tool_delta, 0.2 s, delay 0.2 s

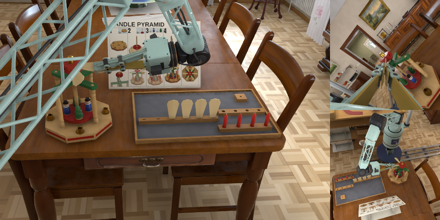R -201 536 1022, -98 17 -14, 6 83 55, 1. Base. Camera 1544, 2 57 82, 100 -4 0

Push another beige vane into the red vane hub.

R484488508486521504499 B500500500
